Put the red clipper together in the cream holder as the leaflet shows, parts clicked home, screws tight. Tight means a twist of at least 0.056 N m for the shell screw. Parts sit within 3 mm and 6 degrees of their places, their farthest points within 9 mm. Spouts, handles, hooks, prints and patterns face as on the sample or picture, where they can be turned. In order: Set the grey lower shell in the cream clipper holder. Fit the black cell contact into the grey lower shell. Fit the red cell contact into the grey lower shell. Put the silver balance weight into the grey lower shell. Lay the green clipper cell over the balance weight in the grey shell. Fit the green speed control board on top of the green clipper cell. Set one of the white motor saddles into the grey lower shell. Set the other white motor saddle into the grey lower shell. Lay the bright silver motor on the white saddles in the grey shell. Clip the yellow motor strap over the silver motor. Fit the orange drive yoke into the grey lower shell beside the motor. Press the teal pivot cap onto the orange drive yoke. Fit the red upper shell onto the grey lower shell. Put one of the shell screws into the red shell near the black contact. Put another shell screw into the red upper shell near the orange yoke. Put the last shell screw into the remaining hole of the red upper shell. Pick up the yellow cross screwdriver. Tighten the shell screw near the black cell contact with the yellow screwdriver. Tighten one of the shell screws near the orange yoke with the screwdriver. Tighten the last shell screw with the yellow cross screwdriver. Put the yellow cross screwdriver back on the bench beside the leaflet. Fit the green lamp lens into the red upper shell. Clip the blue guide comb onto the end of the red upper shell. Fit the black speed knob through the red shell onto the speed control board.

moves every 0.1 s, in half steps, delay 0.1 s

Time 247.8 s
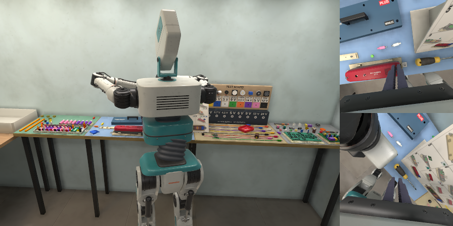C521 R487639599500600500577500563013e558583623 L456660609501600500600499497007e391573576

hold
L498506499499500497500
L497512498
L498514499499500497500
L500514500501500498500
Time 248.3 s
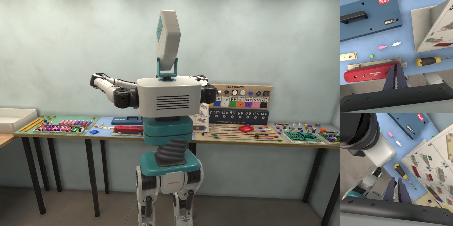C521 R487639599500600500577500563013e558583623 L456662609502600499600498497007e390574575

L500514500
L500514500
hold
hold
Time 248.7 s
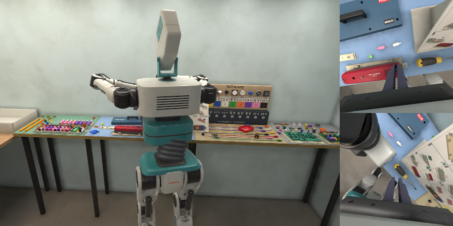C521 R487639599500600500577500563013e558583623 L456663609503600500600497497007e390576575

L498512499
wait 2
L500508500
L502502501
L498502499
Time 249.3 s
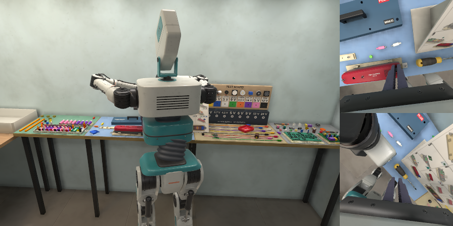C521 R487639599500600500577500563013e558583623 L456663609503600500600497497007e390576575

L497502498
L498500496
L499500497
L498500499
L497502501
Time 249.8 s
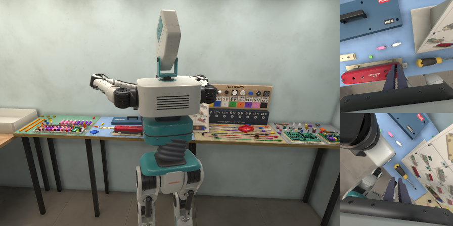C521 R487639599500600500577500563013e558583623 L456663609503600500600497497007e390576575

hold
L498502499
L498506499
L498510499
hold
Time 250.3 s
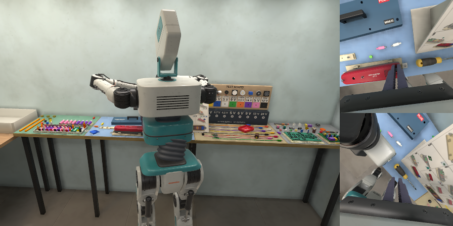C521 R487639599500600500577500563013e558583623 L456664609503600500600497497007e390576575

hold
L498504499499500502507
hold
hold
